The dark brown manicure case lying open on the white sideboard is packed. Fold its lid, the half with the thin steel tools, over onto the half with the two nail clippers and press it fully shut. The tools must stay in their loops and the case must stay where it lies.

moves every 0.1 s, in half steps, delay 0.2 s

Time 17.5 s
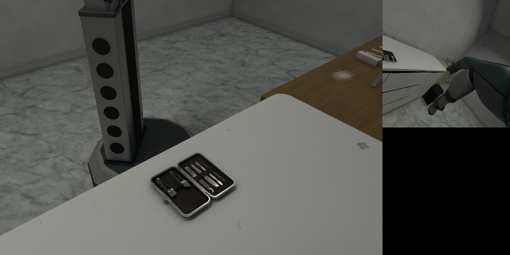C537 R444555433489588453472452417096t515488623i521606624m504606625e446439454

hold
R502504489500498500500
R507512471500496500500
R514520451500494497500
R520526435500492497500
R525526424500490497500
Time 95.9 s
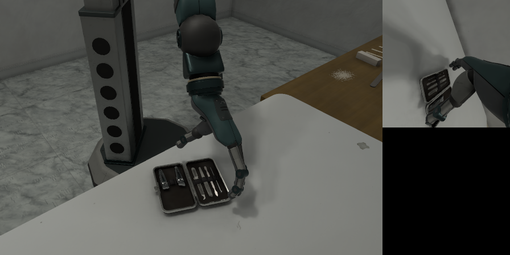C537 R507606351467592481567509427096t516474615i521620615m504621616e487496445

hold
Rt499504504i503516487
Rt496502502i502510490
hold
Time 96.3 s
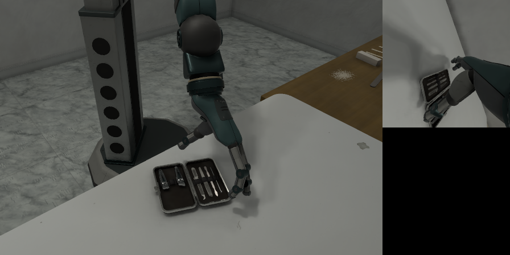C537 R507606351467592481567509427096t520477619i526637604m504621616e487496445

hold
hold
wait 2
R502508499
R502516499498498501500
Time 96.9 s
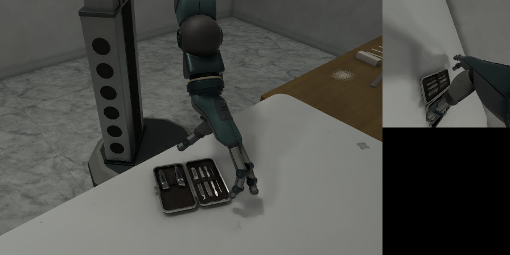C537 R507606351467592481567509427096t516478619i527643597m504621616e487496445

R500522500
R502520499
R501520502
R501516502
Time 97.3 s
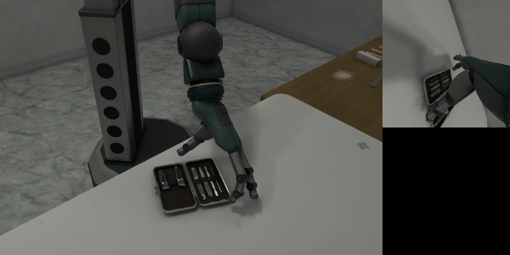C537 R507610351466592480568509427096t516478619i527643597m504621616e487501446

R500512503
R498506501498500501500
hold
R498504501
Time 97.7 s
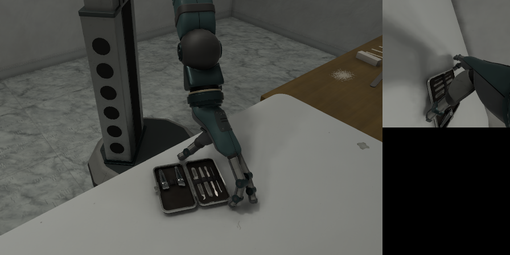C537 R507612351467592479568508427096t516478619i527643597m503621616e487504446

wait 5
Rt497506503
Rt496507503
Rt497507503
Rt499508502
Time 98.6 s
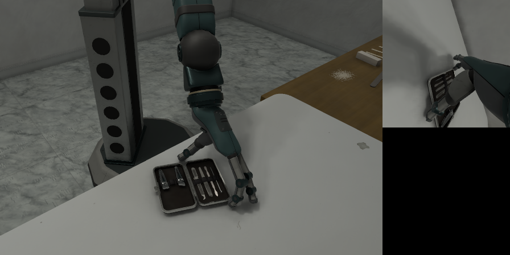C537 R507612351467592479568508427096t514482621i527643597m503621616e487503446

Rt500505502
Rt500499500
Rt501498500
Rt504498500
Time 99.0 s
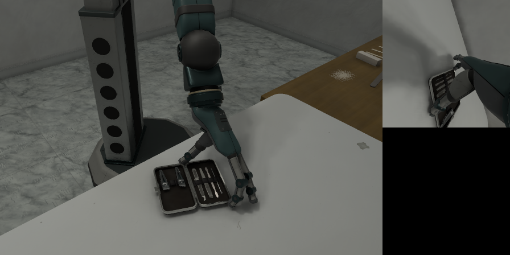C537 R507612351467592479568508427096t512488623i527643597m503621616e487503446

Rt502500500
hold
Rt499500500
hold
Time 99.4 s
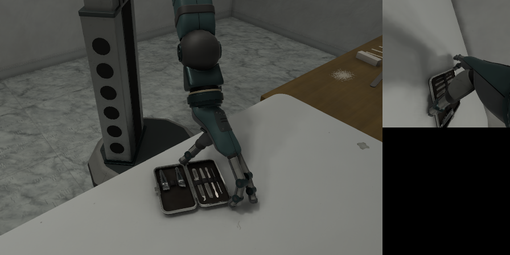C537 R507612351467592479568508427096t515486622i527643597m503621616e487503446

hold
Rm501500500
hold
hold
hold
Rm500500501
hold
hold
Rm501500500
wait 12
Rt498499500
hold
Rt499501500
Rt500503501
Rt501501501
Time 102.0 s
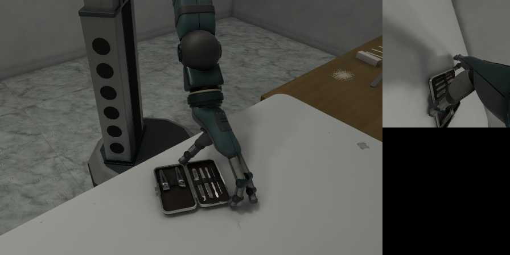C537 R507612351467592479568508427096t513485622i527643597m503621616e487504446

Rt501499500
hold
Rt499499500
hold
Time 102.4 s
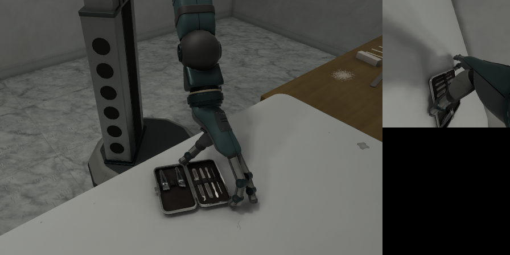C537 R507612351467592479568508427096t513486622i527643597m503621616e487504446

hold
R500502500502502499500t499499500
R502502499502504496500
Rt501500500
R500502500t501502501
Rt500501501
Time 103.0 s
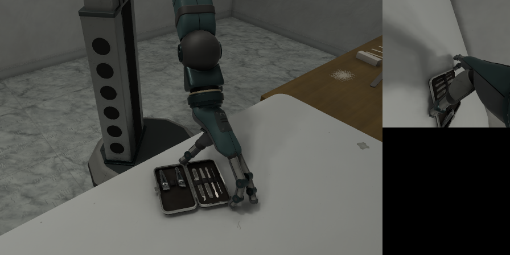C537 R508612351468592480567507426096t512485622i527643597m503621616e487504446

Rt500499500
Rt503505502
Rt502499500
Rt498509503
Rt497509503
